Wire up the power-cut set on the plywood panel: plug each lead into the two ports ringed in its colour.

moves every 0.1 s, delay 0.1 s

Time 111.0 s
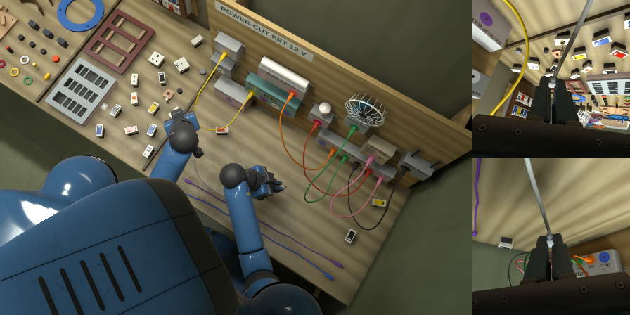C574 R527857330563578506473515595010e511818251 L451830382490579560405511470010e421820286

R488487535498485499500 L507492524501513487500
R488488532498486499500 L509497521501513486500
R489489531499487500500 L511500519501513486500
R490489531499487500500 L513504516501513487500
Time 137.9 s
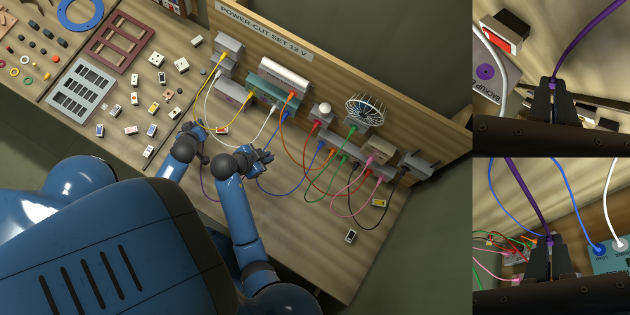C574 R518842350557574535447500585010e508817256 L463876389520573565410541482010e419819280

R485496526501490499500 L515498511496513488500
R485498525501491499500 L515497508496513487500
R487499524501491499500 L514496505497513487500
R488500523502491499500 L513495503497513487500
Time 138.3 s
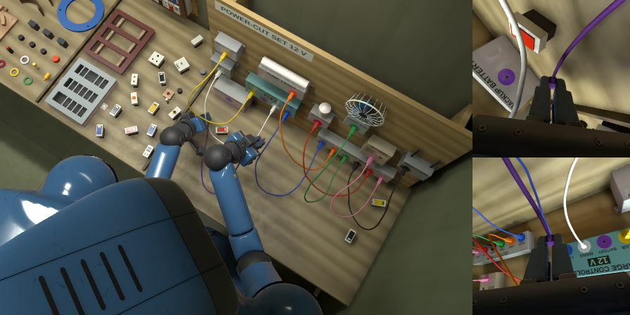C574 R512841361552573545435500576010e506815262 L469875394546570555418557496010e423820286

R490502522501491499500 L512494501498513487500
R491503522501491500500 L511494500499513487500
R493503520501492500500 L510495498499514487500
R494502519501492499500 L509495498499514487500
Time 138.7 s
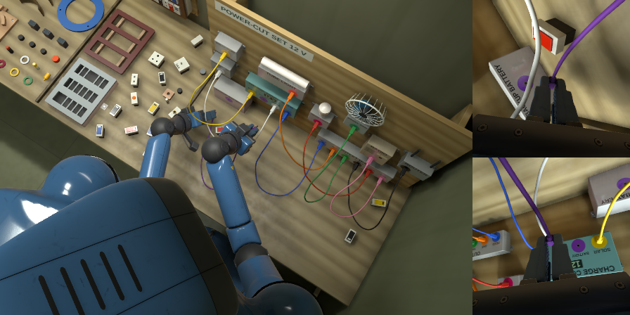C574 R507842371547571552426499567010e505813266 L474873395568560541431572509010e424820294

R497503518501492499500 L507496498500513488500
R499503517500493500500 L505496498501513488500
R502501515500493500500 L503497499501513489500
R504500513500494500500 L503498501501512490500
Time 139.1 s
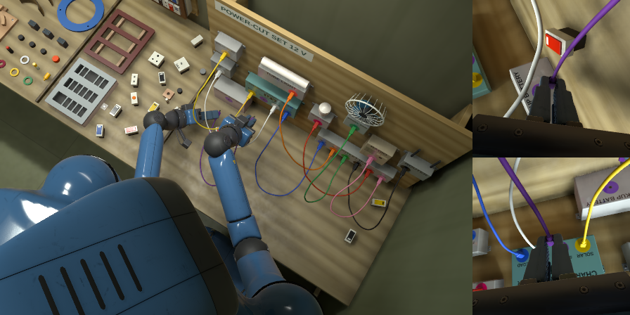C574 R506843379541571558419500558010e505812270 L477871394585545526449583522010e425819304

R506501512 L505499505501507494500
R506500511501499500500 L506499508
R504499506 L504499505500501500500
hold
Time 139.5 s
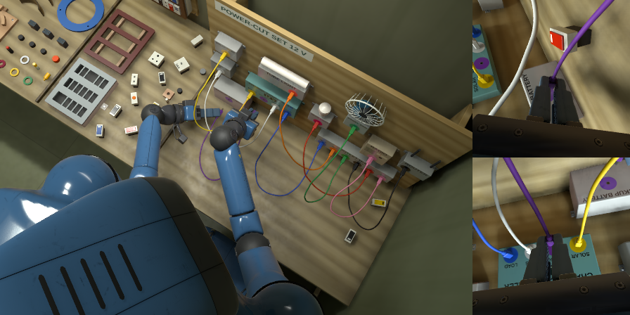C574 R509844385539570560416500555010e506811272 L479870396590539518458586527010e425818311

hold
hold
R500500500 L500500500
hold
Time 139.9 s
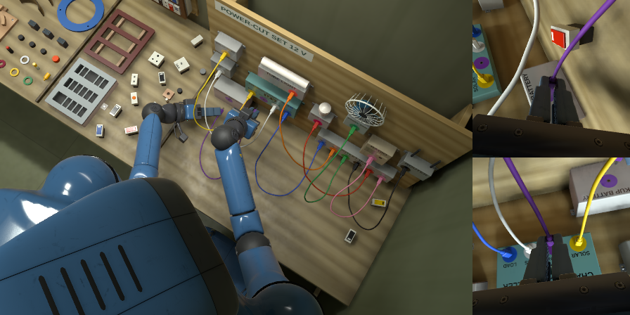C574 R509843384539570560416500554010e506811272 L479870396591539518458586527010e425818311

R501500501 L501500501
R505501506499500500500 L503500507501499499500
R509502512 L506500512501498499500
R509501514 L508500514
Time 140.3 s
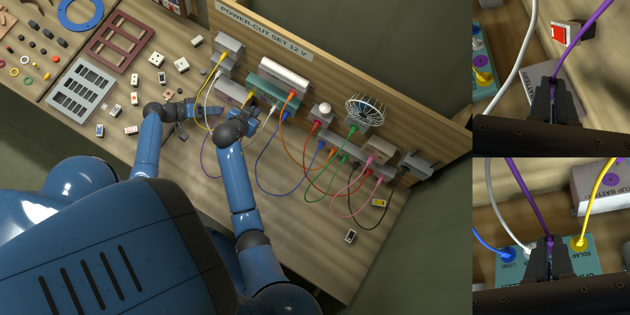C574 R510844386539570559416500554010e506811273 L480870398591537519458587528010e425818313

R508500513 L508500513500499500500
R507499511 L506500511
R506499509 L506499509
R506499509 L506499509
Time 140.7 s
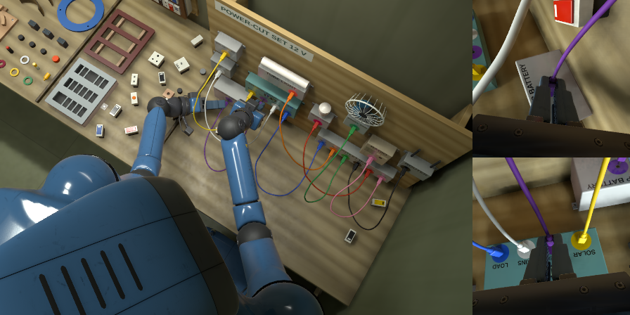C574 R514844392539571559416500555010e507808279 L484871404591537520458587527010e426816319

R506499509 L506499510
R507499512 L508499514
R510500516 L509500517
R511500519 L511500520
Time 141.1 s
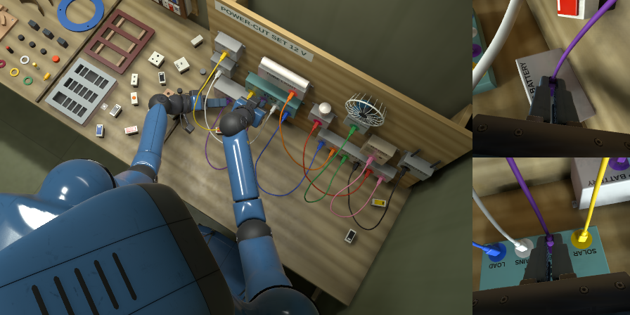C574 R515844394538572558416501554010e507806282 L485870405591538518458587527010e427814324

R512500519 L512500520
R511500519 L512500520
R510500518 L510500518
R504500508 L504500509
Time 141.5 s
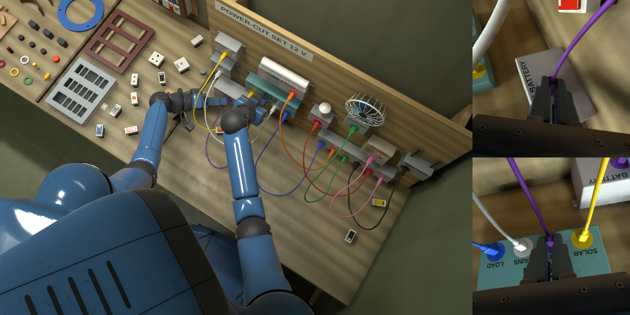C574 R515844394538573557416501554010e507805284 L485870406591539517458587527010e427813326

R499500499 L499500500
R498500497 L499500498
hold
hold
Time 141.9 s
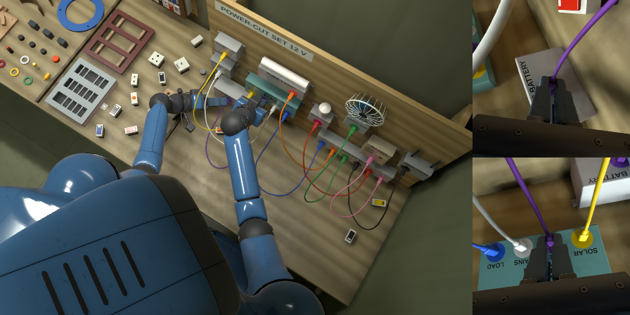C574 R515844394538571559416500554010e507807281 L485870405591538519458587527010e427815321

L501500501
R500500500500500500500 B500500500
hold
hold
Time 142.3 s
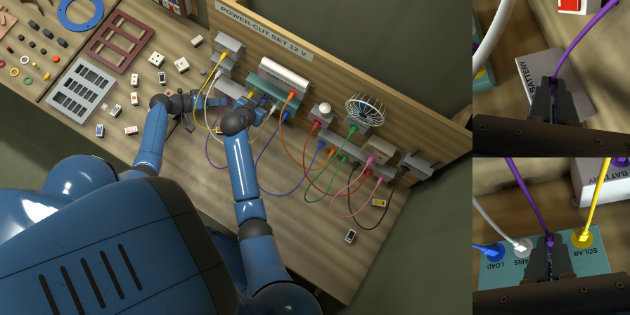C574 R515844394538571559416500554010e507807281 L485870405591538520458587527010e427815321

hold
R500500500500500500514 L501500501500500500514
hold
hold
hold
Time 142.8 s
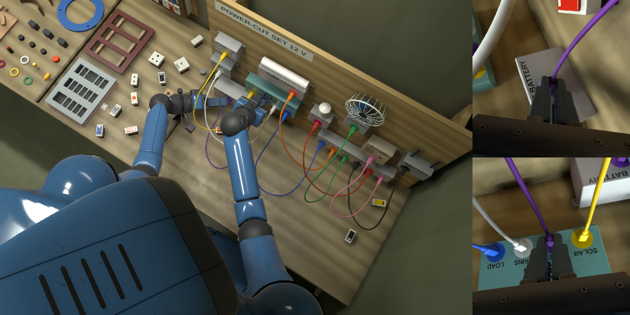C574 R515844394539571559416500554013e507807281 L485870405591538520458587527010e427815321

hold
hold
L499500499
R497495495 L494498497
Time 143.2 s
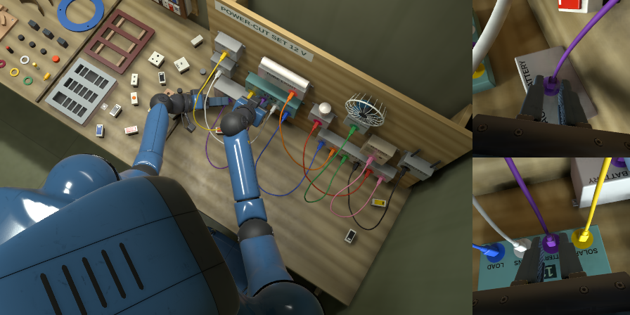C574 R515844394538571559416500554024e507807281 L485870406591538520458587527024e427815321

R494490490 L486495495500499500500
R493487486 L475489491501499502500
R493486484 L466483488503500505500
R495488482 L461479484503500508500
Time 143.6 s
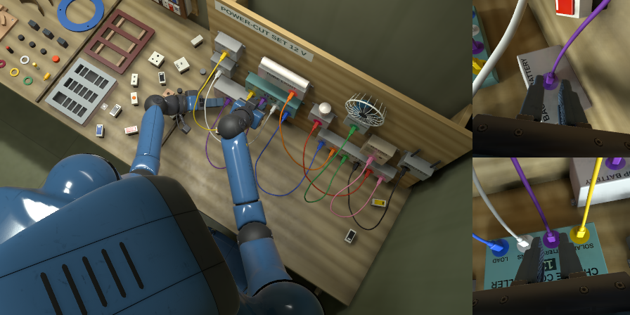C574 R513840390538571559416500554024e507809276 L477867403589539521456585528024e424818314

R497492481 L459476480502500510500
R500495479 L461473477501500512500
R502496478 L464470476500500513500
R503498475 L469467474500500514500
